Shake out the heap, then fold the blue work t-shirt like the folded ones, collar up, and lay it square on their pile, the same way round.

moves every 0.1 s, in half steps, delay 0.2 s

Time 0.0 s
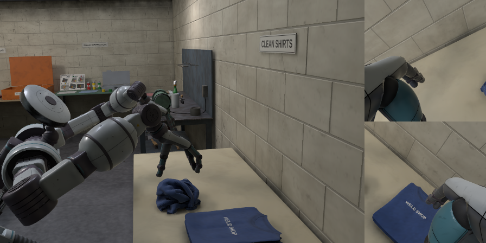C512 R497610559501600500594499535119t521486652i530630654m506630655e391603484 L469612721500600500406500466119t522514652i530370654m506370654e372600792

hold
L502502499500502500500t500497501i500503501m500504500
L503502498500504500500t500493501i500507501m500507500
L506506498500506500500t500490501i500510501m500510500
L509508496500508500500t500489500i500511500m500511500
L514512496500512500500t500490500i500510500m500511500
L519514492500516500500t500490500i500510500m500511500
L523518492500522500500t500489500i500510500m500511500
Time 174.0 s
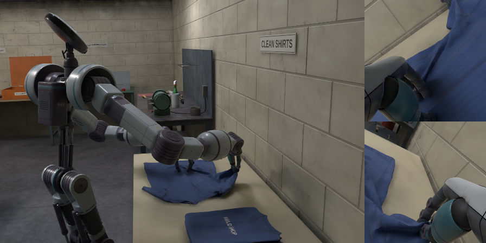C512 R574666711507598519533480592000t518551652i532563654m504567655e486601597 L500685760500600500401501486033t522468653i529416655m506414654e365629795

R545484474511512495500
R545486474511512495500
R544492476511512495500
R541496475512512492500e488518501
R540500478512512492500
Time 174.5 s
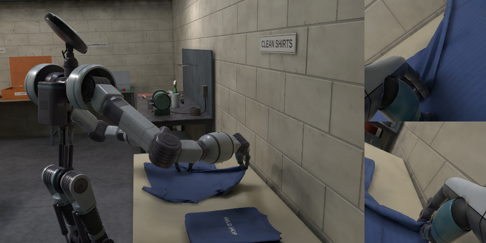C512 R585662705513595528541469586000t518551652i532563654m504567655e483605597 L500685760501600500401501486033t522468653i529416655m506414654e365629795

R537506480510514493500
R535512481508514494500i496478490 L501504502
R534514482507514493500
R529518483507514493500
R526518485507512493500t507531486m502486493
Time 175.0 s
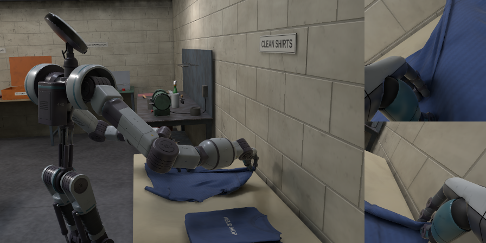C512 R595664700522591535549459577000t518550652i532563654m504567655e479611599 L500685759501600500401501487034t522468653i530413655m506414654e365629795

R523516487507510496500
R518516491505508497500i497478489
R513512494502506496500
R508508494502504496500 Li500503499
R507504496
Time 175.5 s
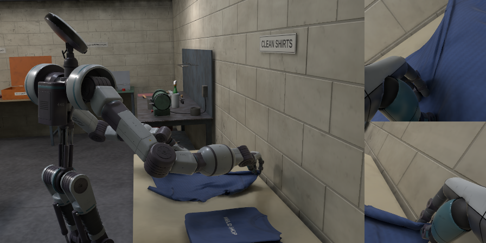C512 R599667698527589537553454571000t517550652i531563654m503566655e477616602 L500685760501600500401501487034t522468653i530413655m506414654e365629795

hold
hold
hold
hold
hold
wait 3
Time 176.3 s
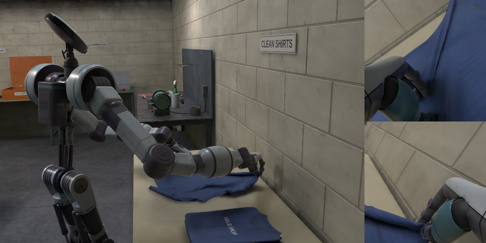C512 R600668698528588538553453570000t517550652i530563654m503566655e476618602 L500685760501600500401501487034t522468653i530413655m506414654e365629795

L498496501
R501502502 L498488501499502503500t500504501i500499500m500497501
R501504502 L499472503499506503500t500511501i500492501m500491501
R499506503498500501500 L502456503500510500500t500514500i500487500m500487500
R499510503 L502440506500514500500t500512500i500489500
R499512503498500501500 L500430507498518501500
R498516504498500501500 L503420508498522501500m500498500e512452540
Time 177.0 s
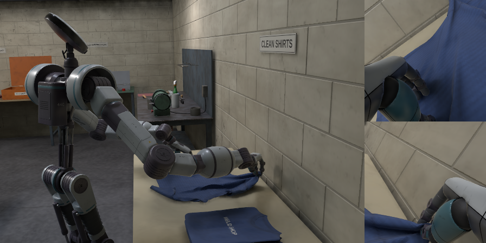C512 R601669698528589537553453571000t517550652i530563654m503566655e476618603 L500678760500600500400500491054t522479653i530405655m506404655e366626799

R499514503497500502500 L504420509498524501500e512448540
R501516504 L505420511499528498500e512448540
R502514503498500501500 L504422514496530498500
R498518504498500501500 L504426517496532498500
R501512504498500501500 L506426520496534498500
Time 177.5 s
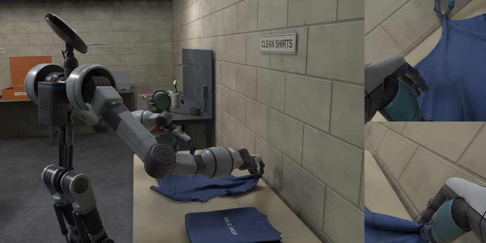C512 R600673699527590536554456571000t517550652i530563654m503566655e477618605 L501657763501600500401501515062t522484653i530401655m506401654e368614809

R501514504 L509430521498534497500
R501516504497500502500 L511432524498532497500
R499516503 L512434526496532498500
R502512503 L512436528496534498500
R501516504498500501500 L513440530496534498500
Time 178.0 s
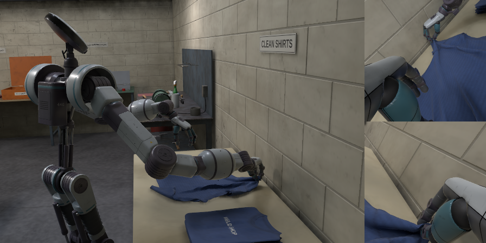C512 R600676700526591534554457572000t517550652i530563654m503566655e478619606 L502641767503600498408504540062t522484653i530401655m506401654e371603815

R501516504 L514444532498532497500
R501512504498500501500 L514450532498530497500
R499514503 L513458530498528497500
R502510503498502501500 L511468524497522499500
R499508503 L511474519497518499500
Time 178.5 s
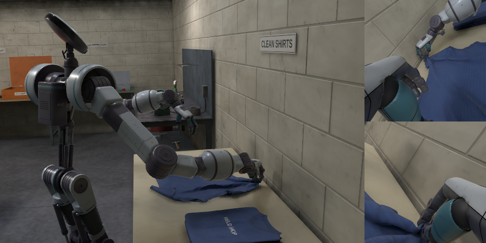C512 R601680701525591533555459573000t517550652i530563654m503566655e478620609 L506626776505600495425507566062t522484653i530401655m506401654e377594816

R501504502 L507484514500512500500
R498504501 L504490509500508500500
hold
hold
hold
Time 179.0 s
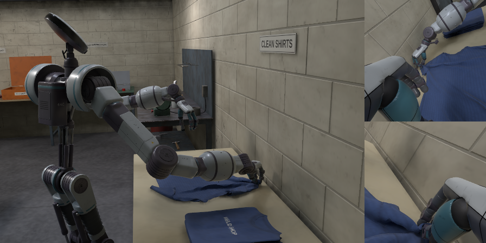C512 R601681701525591532555459573000t517550652i530563654m503566655e478621609 L508622779505600493432509573062t522484653i530401655m506401654e381591815

hold
Rt508527488i498481491m503489494
Rt506510496i499496497m502500498
Rt504490501i499518502m501513500
Rt503483501i498516500m502514499
Rt504480502i499520500m502516500
Rt501487501i499510499m501508500
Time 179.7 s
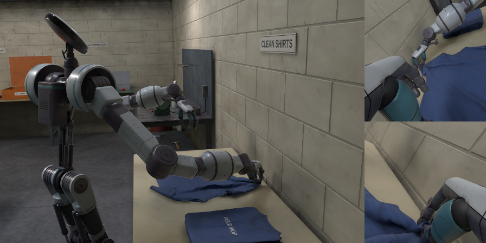C512 R601681701525591532555459573004t520548652i530571655m505573654e478621609 L508622779505600493432508573062t522484653i530401655m506401654e381591815

Rt500496501i500505500
hold
R500498500t499498500i500501500m500502500 L498500501t500499500i500501500m500501500
R500494500t500493500i500505500m500505500 L497500502500498500500
R499486498t500488499i500509500m500509500e507486488 L494502502500496500500e489496509
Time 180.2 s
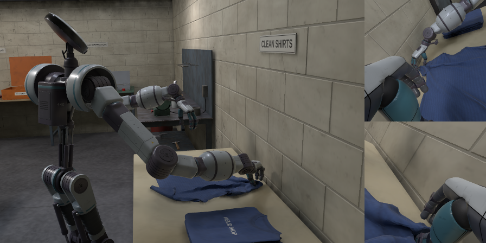C512 R601681701525591532556459573033t521532653i530585654m506585654e478620609 L507622779505600493432508573062t522483653i530402655m506401654e381591815

R497480499t500488500i500511500m500511500 L493502500500494500500
R497474499t500491500i500509500m500510500 L490500499500492500500
R494470499i500506500m500506500 L487500499500490500500
R493462497 L484502501500490500500
R493454500 L481504501500488500500
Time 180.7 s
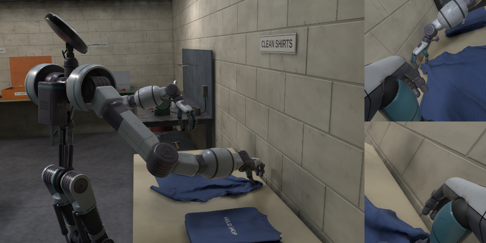C512 R600675701525591532556459573059t521518653i530598655m506598654e479617605 L505623779505600494427508568061t522483653i530402655m506402654e377591817

R491452501 L478504503500484500500
R491452501 L475506502501482502500
R489454502498498501500 L472506502501480502500
R488460508495496503500 L469508501501478502500
R483464518494496506500 L468510502500478500500
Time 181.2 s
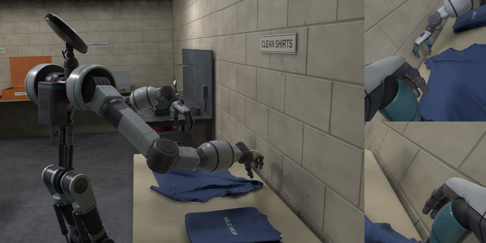C512 R598664701525591532555460573060t521518653i530598655m506598654e481609598 L500624779505600495419507558061t522483653i530402655m506402654e370593821

R477466530494494506500e522458490 L468510502500478500500
R473466542493494504500e524460496 L468512502501476502500
R471466553493494504500 L469510501501476502500
R469470562493496504500 L471512503503476501500
R465476567493496504500 L471514503501476502500
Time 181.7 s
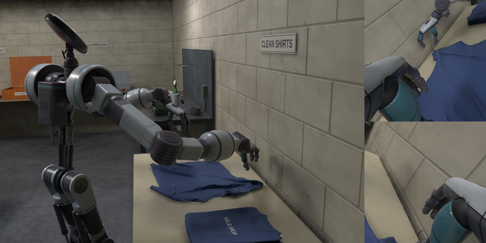C512 R592655709520594528553466577060t521518653i530598655m506598654e486599597 L492626780505600497409506540061t522483653i530402655m506402654e360596824

R462476573493496504500 L471514503501476502500
R461476579493494504500 L471512503500478500500
R461478582494494506500 L472514502500478500500
R461482582494494506500 L471516503501476502500
R461486579493496504500 L472516502501476502500
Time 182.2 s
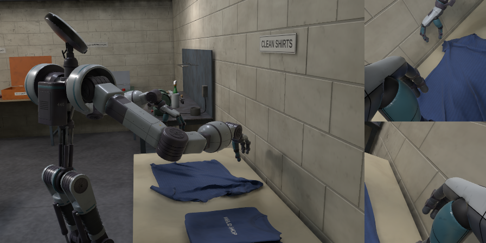C512 R581649730514596522551474582060t521518653i530598655m506598654e491599604 L484630781505600499402506518061t522483653i530402655m506402654e351601825

R461490579493496504500 L473516503501476502500
R463494575493494504500 L473518503499478503500
R466496571495494503500 L472518502499478503500
R467498565493494504500 L475520502501476502500
R466500564493494504500 L474522501501476502500
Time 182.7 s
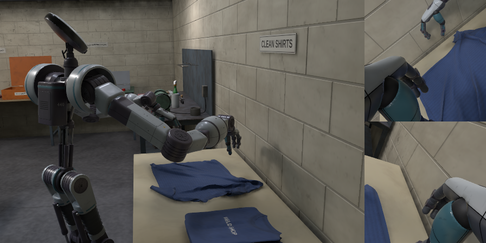C512 R572647747510598518549480585060t521518653i530598655m506598654e495605618 L477634781504600499400504500061t522483653i530402655m506402654e345605825

R468500564492494503500 L473524503499476503500
R468502564492494503500 L473522503499476503500e482516495
R470502566493494504500 L473526503501476502500e482516495
R468502567493494504500 L475524502501478502500
R468506567493494504500 L475526502501478502500
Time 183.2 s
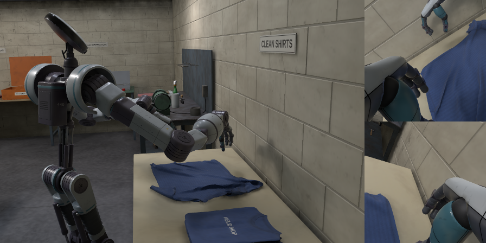C512 R563647765506599511545487589060t521518653i530598655m506598654e498609632 L470640782503600500403503476061t522483653i530402655m506402654e340610823

R468506564492494503500 L475526502499476503500
R470508563492494503500 L478526503501476502500
R471508560492496503500 L481526503501478502500
R473508554492496503500 L482524502501482502500
R476508547495496503500 L482522502499484503500
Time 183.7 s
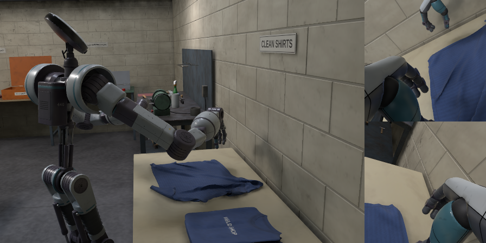C512 R556649779503600505541494591060t521518653i530598655m506598654e499613649 L465646783502600500409502459061t522483653i530402655m506402654e337616820

R482508541497496502500 L484520501501486502500
R484510534497496502500 L488516501500488500500
R487508528 L491514501500490500500
R488506522498498501500 L492510503501492502500
R491504518498498501500 L494508502501494502500
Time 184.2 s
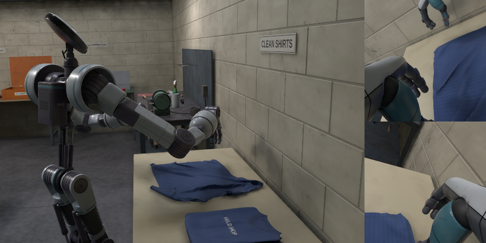C512 R551651789500600501538499592060t521518653i530598655m506598654e498614660 L461650783501600500414501449061t522483653i530402655m506402654e335620817

R493504514 L496506501500496500500
R497504509
L500502500500498500500
hold
hold
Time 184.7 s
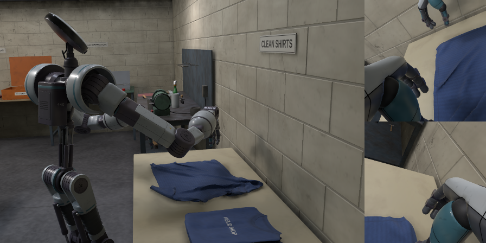C512 R549652792500600500537500593060t521518653i530598655m506598654e498615663 L460652783501600500416501446061t522483653i530402655m506402654e334621816

hold
R499506503 L498506501500502500500t500498500i500502500
R500514507500498500500 L497514507500506500500t500494500i500504500m500502500
R501530512500494500500 L494530513500512500500t500498500i500501500m500501500
R502542518500492500500 L491544518500516500500i500499500e466494511
R501554519500490500500 L489554519500520500500t500502500
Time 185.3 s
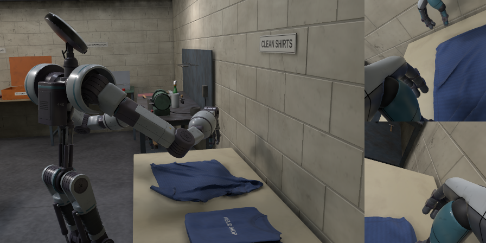C512 R550654793500600500536500593060t521518653i530598655m506598654e497615664 L460654784500600500415500447056t522480653i530405655m506403654e332621817

R501556519502488499500 L492556520499522498500
R500558514502488499500 L494558516499524498500
R501558512502490499500 L495560511501522497500
R503558508502492499500 L496560508501516497500
R501558504502492499500 L496560505499512498500e483506497
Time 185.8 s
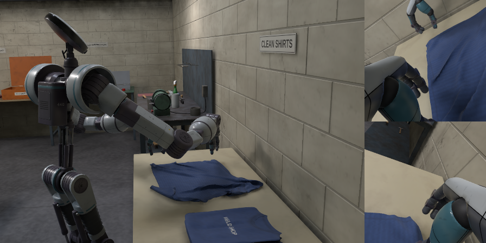C512 R550668797500600501527499596060t521518653i530598655m506598654e495619670 L458667788500600501407500464058t522481653i530403655m506403654e324621818

R501558502 L498558504499508498500
R501552502499496498500 L498554504500506500500
R499540503500496500500 L498540501
R498524501 L498524501
L500512500
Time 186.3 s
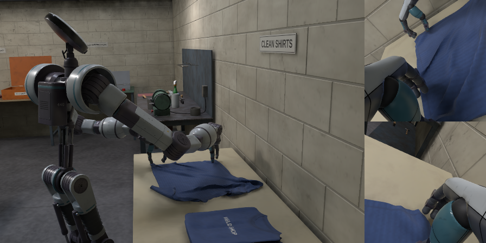C512 R550682798500600501522499598060t521518653i530598655m506598654e492622673 L457682789501600501404501473058t522481653i530403655m506403654e321623816

R501504497
hold
hold
hold
R500502500 L500502500
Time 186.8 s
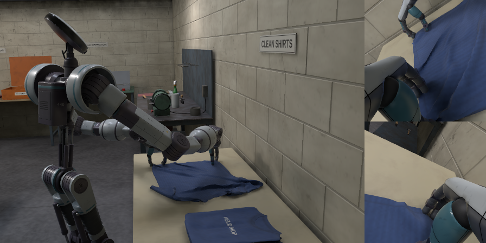C512 R550684798500600501521499598060t521518653i530598655m506598654e491622673 L457684790501600501404501473058t522481653i530403655m506403654e321624816

R500506500 L500506500
R500510500 L500510500
R500512500 L500512500
L500512500
R500510500
R500508500 L500510500
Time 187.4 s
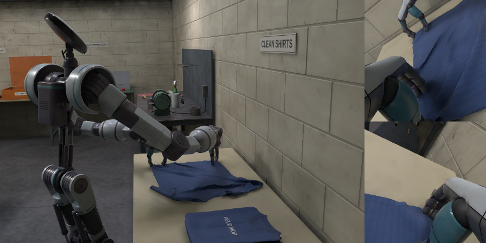C512 R550684798500600501522499598060t521518653i530598655m506598654e491622674 L457685790502600501404502472058t522481653i530403655m506403654e321624815

Rt501499500 L500508500
L500506500
R503506501 Lm500499501
L500504500t500501500
R500504500
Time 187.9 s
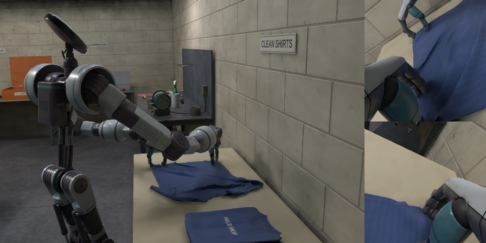C512 R550684798500600501521499598060t521518653i530598655m506598654e491622674 L457685789502600501404502472058t521481653i530403655m506403654e321624815

R500504500
hold
Rt501499501
Li500500499
hold
Rt500501500i500498500m500498500 Lt500498500i500502500m500502500
Rt500505500i500495500m500495500 Lt500495500i500504501m500505500
Rm500492500 L500506500
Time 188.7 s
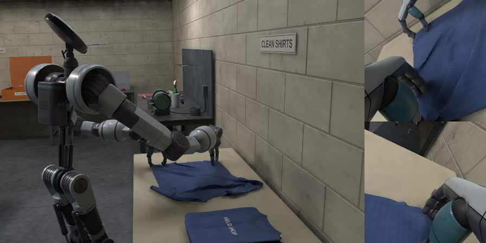C512 R550684798500600501521499598060t521518654i530598655m506598654e491622674 L457685789502600501404502472059t521482653i530403654m506403655e320624815

R500508500i500495500m500495500 Lt500495500i500505500m500505500
Rt500505500i500495500m500495500 L500508500t500496500i500506500m500505500
Ri500495500m500497500 Lt500496500i500506500
Rt500505499 Lt500495500
Rt500506499 Lt501487498i500509498m500504499
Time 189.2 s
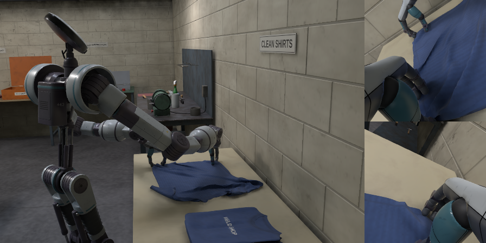C512 R550684798500600501522499598050t521521654i530591655m506590654e491622674 L457685789502600501404502473048t521477654i530408655m506410654e321624815

R501506502t501507499i500496500m500498500 Lt502475494i500516496m500508498
Rt502519497i500488498m500494499 Lt502475494i500518496m500510498
R500506500t503529493i500481495m500490497 Lt502481495i500514497m500508499
Rt503532490i500479493m500488496 Lt502482494i500514496m500509498
R500504500t502524492i500484495m500489497 L500504500t501485494i500512496m500509498
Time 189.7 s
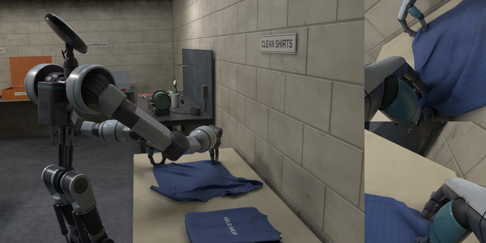C512 R550684798500600501521499598030t522533652i530582654m506585654e491622674 L457685789501600501404502473010t523452649i530425652m506419652e321625815

Rt501515495i500489497m500491498 L499506498t501485494i499513496m500508498
R500504500i499489497 Lm500506499
R500508500t501516494i499486496m501493499 Lt500489496i499512497
R500510500t501514495i499487496 L498508501t500493498i500510498m500503500
R500510500t500510497i500490498m500495500 Lt500498500i500506499m500501501
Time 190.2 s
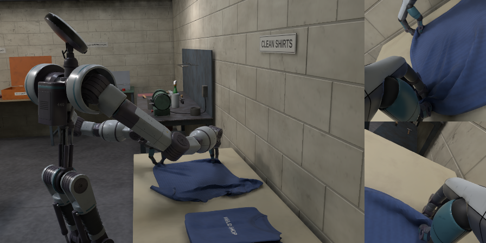C512 R550685798500600501521499598002t524550649i529571652m506574651e491623674 L457685789501600501404502473000t523448648i529428652m506428652e321625815

Rt500506499i500493499 Lt499501501i500503499
Rt499502501i500496500m500498501 Lt499503502i500502500m500500501
Rt499505500i500494499m500497500 Lt499500501i500503500m500501501
R501510497t501516495i500487496m501493498 Lt501489496i500510497m501504499
Rt502525490i500481493m501489496 Lt503476490i500518493m501509497
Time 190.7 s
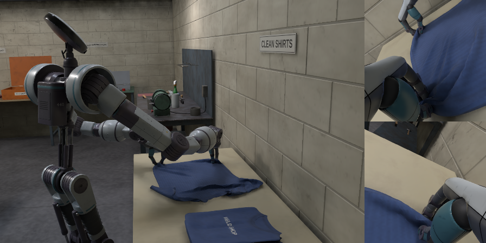C512 R550684798500600502521498598003t523548651i529570653m506572654e491622674 L457685789502600501404502473003t523452651i529429653m506428653e321624815

R500510500t502526489i500480492 L500508500t503475489i500519492m501509496
R500508500m500490496 L500506500i500518493
Rt501527488i498479491m500489495 Lt502475489m500508497
R500506500 Li499519493
Rt501527488 L500506500t502474489i499519492m500509497
Li499520492
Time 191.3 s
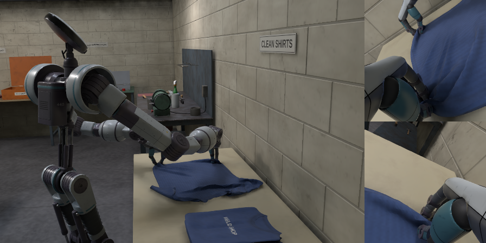C512 R550684798500600502521498598001t524548651i531570654m506570654e491623673 L457685789502600501404502472000t523451651i530430653m506431653e321625815

Ri499478491 L498506501t503473488m501509496
R500506500
Rt502528488m501489495 L500506500t502472488i499521491m501509496
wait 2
Ri497478490m500489495 Lm500510495
R500504500 L500504500
R500500500m500489495 L500500500500500500500t502471487
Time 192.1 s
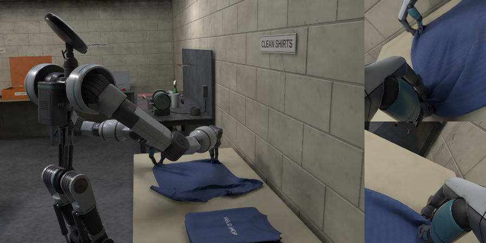C512 R550684798500600502522498598001t525548651i531570654m507569654e491622673 L457685790501600501404502472000t523451651i530430654m506431653e321624815

R502492499502500499500 L500494500499500498500m501510496
R502482499t504529488 L500484500501498497500
R502472499504502499500 L498472501502498496500i499522491
R500464500506502498500 L497464499501498494500
R499460503506502498500 L497458502501496494500
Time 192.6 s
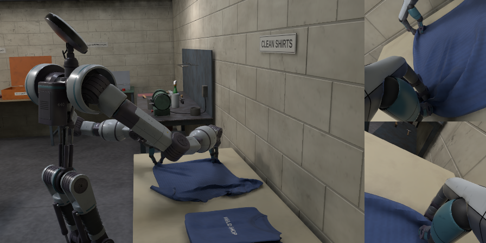C512 R550682798501600502521497598001t522548651i524570654m506568654e492622672 L457683790503600501404503472000t524450651i530430654m505433654e320624816

R499454506506502498500t504529487i504477490m501489495 L497452502502496492500t501471487m501508496
R500450507509502499500 L499448506502496492500m501508496
R500452507511502498500 L497450507502494492500t501471487e489488509
R501454509511502498500 L497452509503494491500i494522490
R502456513511502498500 L496454512503492491500
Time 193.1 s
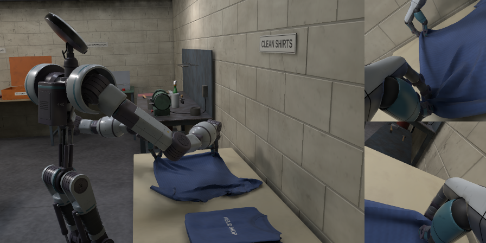C512 R550670800503600509523490597001t522548651i524570654m507569654e493621668 L457670791509600503406510469000t525449651i535431654m506435653e317622817

R501460516511500498500 L497456517504492492500
R501462523512500497500 L497458521504490492500
R502462528515500497500 L496458527504490492500
R501466533515500497500 L495462532503488491500
R500474536514500496500 L496470537503488491500
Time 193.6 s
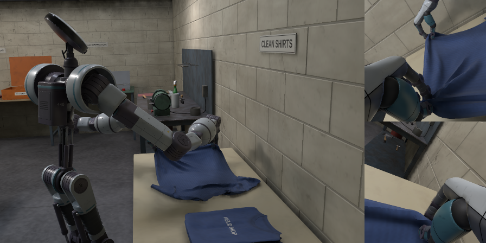C512 R551657805505598520524479595001t522548651i524570654m507569654e493620668 L457657796518598508410519461000t524449651i534430655m506435653e314621818

R498482537512500497500 L493482536504490492500
R499494534511500498500 L494492538503492493500e483494504
R500504536508500497500 L496504537502494496500e486492507
R498516537 L497514538
R497526538502500499500i504476490 L497524538500498500500
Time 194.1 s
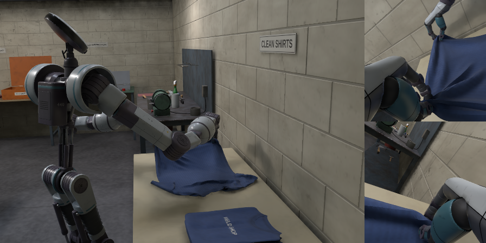C512 R551653814507595529523470592001t522548651i524570654m507569655e492622673 L456653804523597511414526455000t524449651i534430655m506435653e310620819

R496532537503500501500 L495532539500498500500
R496540537503500498500 L494542538500498500500
R496546534503502498500 L494546535500498500500
R497546531 L496544534500498500500
R498542526502500499500 L497540528500498500500
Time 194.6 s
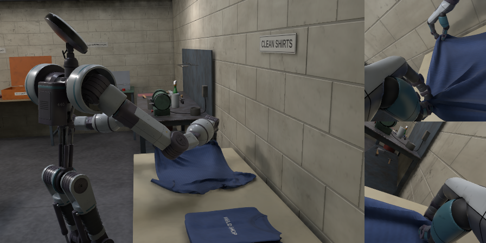C512 R550660823508595532522467592001t522548651i524570654m507569654e489624682 L455660814522597512415526453000t524449651i534430655m506435653e306620819

R497536521 L497536521
R497528514502500499500 L497528514500498500500
R497520509 L497520509e496500498
R501512504 L497510507
L499504503
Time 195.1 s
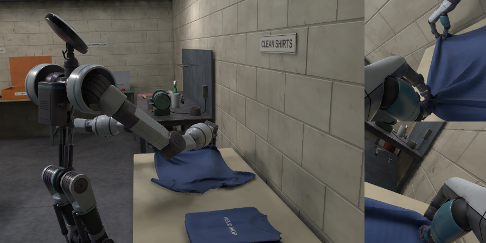C512 R549670829508594533523466591001t522548651i525570654m507569654e486625688 L454670820522597512416525452000t524449651i534430655m506435653e305622817

L500504500
hold
hold
hold
hold
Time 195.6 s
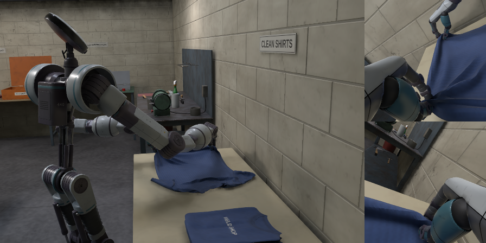C512 R549670830509594533523466591001t522548651i525570654m507569654e486625689 L454670820522597512416525452000t524449651i534430655m506435653e305621817

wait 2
R499496496 L501494497
R500490493 L500488493
R501482487 L501480487501502497500
R502474482 L502474482
R502466474500502500500m500488494 L501464476502504499500
R503456472503502501500 L503454469502504499500
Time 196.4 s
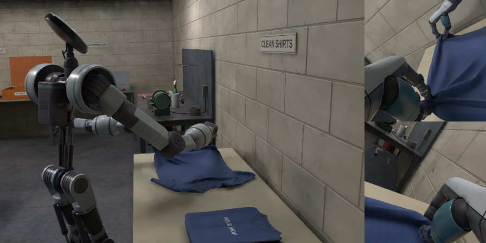C512 R550667827509594533523466591001t522548651i525570654m507569654e487625686 L454667818523596512416526453000t524449651i534430655m506435653e305621817

R504446463503502501500 L503444462502504499500e507486510
R507438457502502499500t504529487 L504436456501506497500e509486513
R506430451502502499500 L506426451502508496500e512484514
R505430446503502501500 L504428445501508497500e516488513
R508422444503502501500 L506420443501510497500
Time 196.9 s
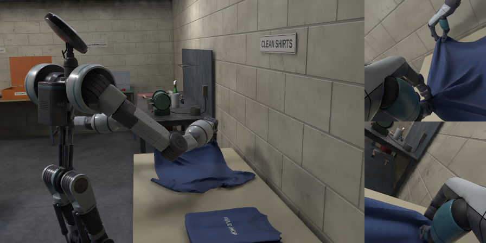C512 R551654819510593534524464590001t522548651i525571654m506568654e490624674 L455654810526596513415529457000t524449651i534430655m506435653e306618820

R507424442503502501500 L506422441501510497500
R507428442503502501500 L508424440501510497500
R508426440503502501500 L508424440501510497500
R509426438 L508424440502512499500e539478515
R509426438503500501500 L508426437501514497500i495523490e540476517
